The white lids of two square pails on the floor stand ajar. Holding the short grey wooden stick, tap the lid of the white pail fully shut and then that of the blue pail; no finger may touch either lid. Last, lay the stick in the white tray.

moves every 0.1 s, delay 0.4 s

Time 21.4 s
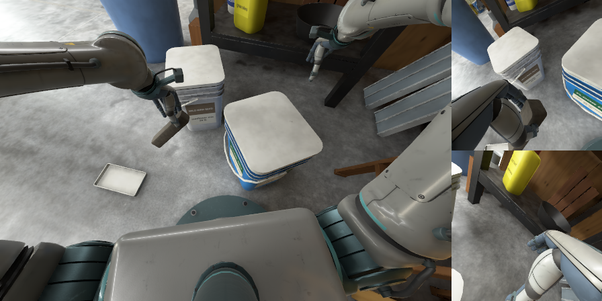C562 R581586386500600500521500598093t515490622i521603619m504605623r487605619l472601598e564507282 L457595327511595472509471405034t514478622i521429623m505429623r488433619l472434608e398520251

L455534490504505508500e475567471
L456536490504505509500e484568467
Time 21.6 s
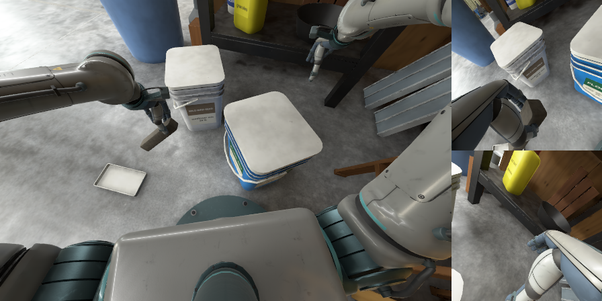C562 R581586386500600500521500598093t515490622i521603619m504605623r487605619l472601598e564507282 L449600326506596474508473404034t514478622i521429623m505429623r488433619l472434608e392525249

L458537490504506509500e493571463
L457539489504506509500e503570460
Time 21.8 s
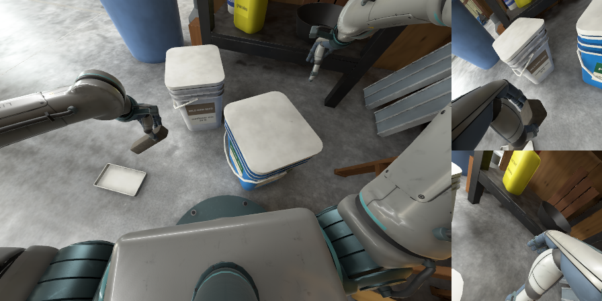C562 R581585386500600500521500598093t515490622i521603619m504605623r487605619l472601598e564507282 L439606324499598478504478403034t515478622i521429623m505429623r488433619l472434608e383539245

L458538490505505509500e512561459
L458539489504505508500
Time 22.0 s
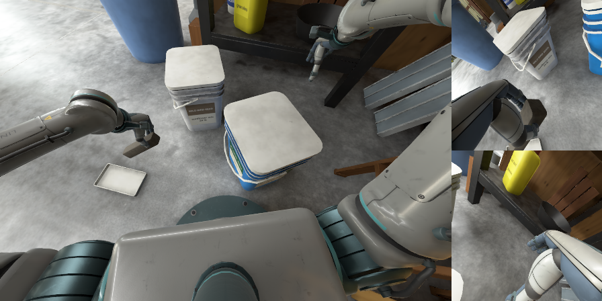C562 R581586386500600500521500598093t515490622i521603619m504605623r487605619l472601598e564507282 L428615321492598483500483402034t515478622i521429623m505429623r488433620l472434608e376561235

L458539489504506508500
L458539489504506509500m499513496r501503499
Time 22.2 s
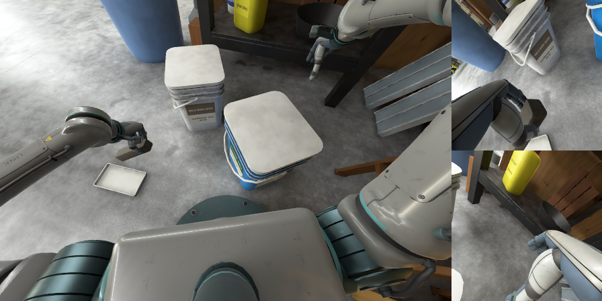C562 R581585386500600500521500598093t515490622i521603619m504605623r487605619l472601598e564507282 L421621320487598485498485401034t516478622i521429623m505429623r488433620l472434608e376569231

L459538489504506509500
L459538489505506508500e521517472
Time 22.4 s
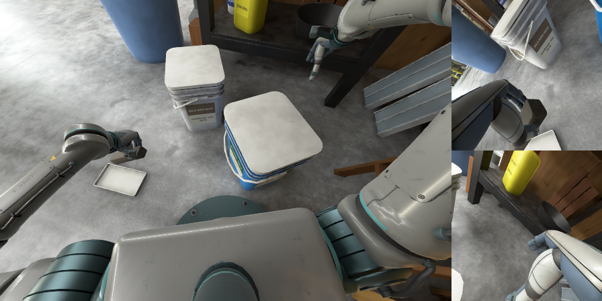C562 R581585386500600500521500598093t515490622i521603619m504605623r487605619l472601598e564507282 L410631318480598491493490401034t516478622i521429623m505429623r488433620l472434608e380589217

L460538489505506507500r500501500e519513477
L465534490504505507500e513508485
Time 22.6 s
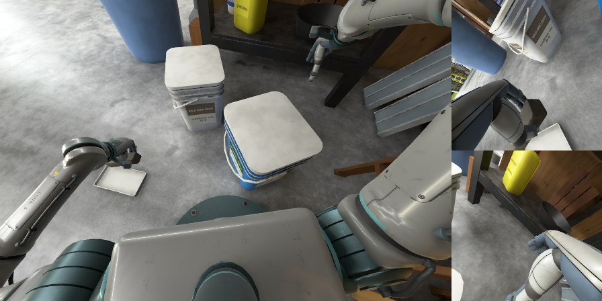C562 R581586386500600500521500598093t515490622i521603619m504605623r487605619l472601598e564507282 L403637316476597494490492401034t516478622i521429623m505429623r488433620l472434608e383593213

L470529492503504507500
L477521494503503505500
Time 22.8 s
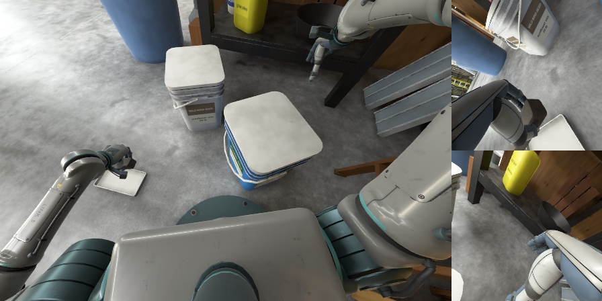C562 R581586386500600500521500598093t515490622i521603619m504605623r487605619l472601598e564507282 L392648314468595500485495401034t516478622i521429623m503429623r488434619l472434608e390599203

L484514496502502503500
L492507498
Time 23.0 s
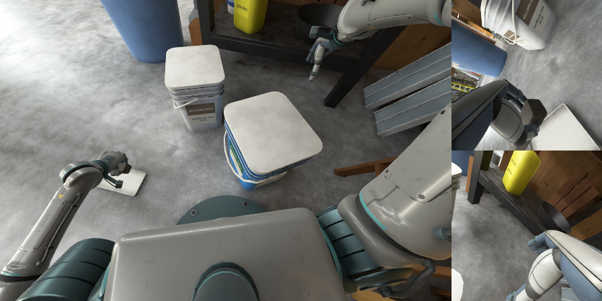C562 R581586386500600500521500598093t515490622i521603619m504605623r487605619l472601598e564507282 L385654313465594504482497402034t516478622i521429623m503429623r488434619l472434608e391601201

hold
hold
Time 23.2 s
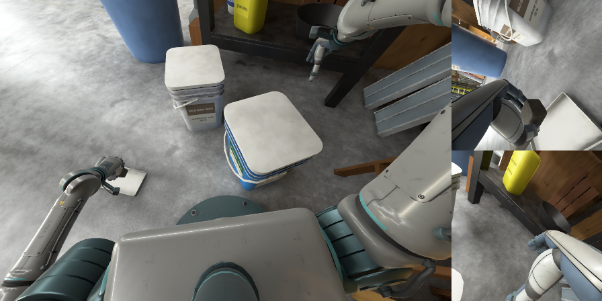C562 R581586386500600500521500598093t515490622i521603619m504605623r487605619l472601598e564507282 L379660311461592507479499402034t516478622i521429623m503429623r488434619l472434608e393601199

hold
hold
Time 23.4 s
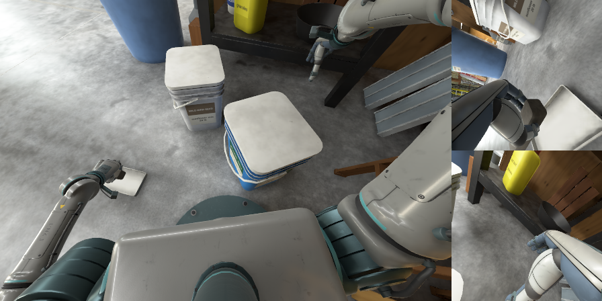C562 R581585386500600500521500598093t515490622i521603619m504605623r487605619l472601598e564507282 L374664310459591510477500403034t516478622i521429623m503429623r488434619l472434608e393601198

hold
L500499501
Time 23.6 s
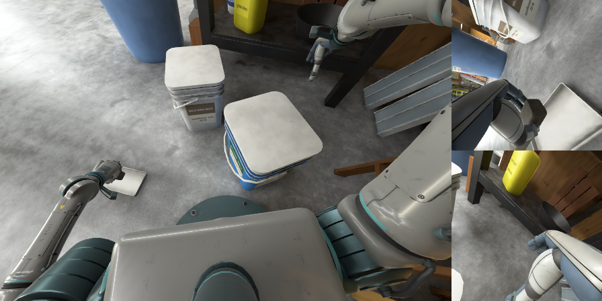C562 R581585386500600500521500598093t515490622i521603619m504605623r487605619l472601598e564507282 L374664310459591510477500403034t516478622i521429623m503429623r488434619l472434608e393601198

Lt502465486
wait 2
L500511501501501501500
L500524502
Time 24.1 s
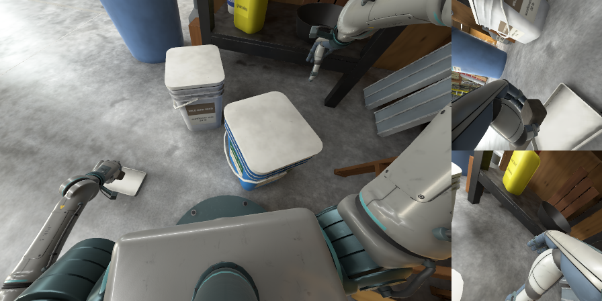C562 R581585386500600500521500598093t515490622i521603619m504605623r487605619l472601598e564507282 L374664310459591510477500403034t516478622i521429623m503429623r488434619l472434608e393601198

L501535501500501500500e504514508
L501539502e505516509
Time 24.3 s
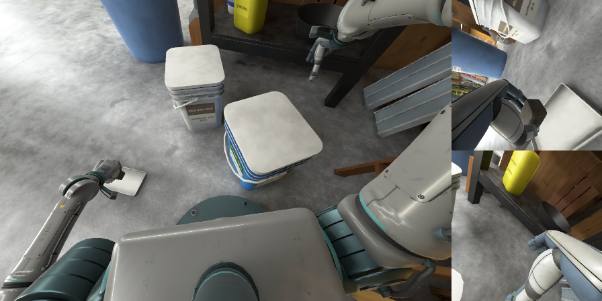C562 R581585386500600500521500598093t515490622i521603619m504605623r487605619l472601598e564507282 L374664310459591510477500403034t516478622i521429623m503429623r488434619l472434608e393601198

L501539501e506517510
L501535501e507516509
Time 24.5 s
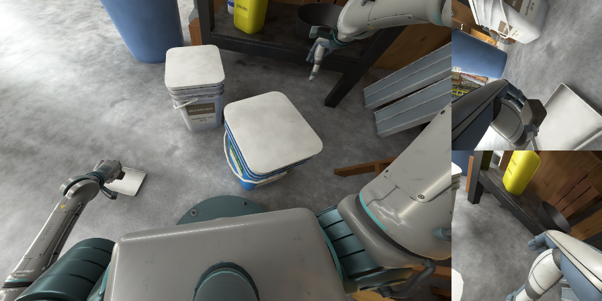C562 R581586386500600500521500598093t515490622i521603619m504605623r487605619l472601598e564507282 L374667311458590511476501403034t515478622i521429623m503429623r488434619l472434608e393602199

L501529500e506513507
L501521500e505510505
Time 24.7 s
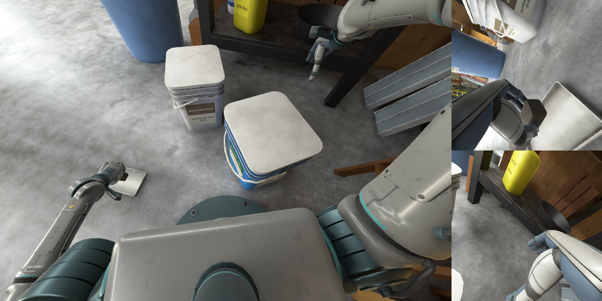C562 R581585386500600500521500598093t515490622i521603619m504605623r487605619l472601598e564507282 L374673311458590511476500403034t515478622i521429623m503429623r488434619l472434608e394604200

L500512499e503505503
L500506498e501501501
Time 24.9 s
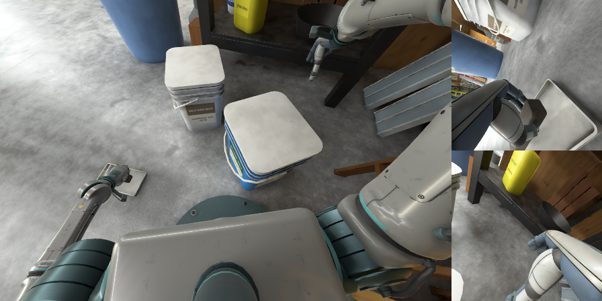C562 R581585386500600500521500598093t515490622i521603619m504605623r487605619l472601598e564507282 L374681312459590511476500403034t515478622i521429623m503429623r488434619l472434608e395608203

Le500501501
hold
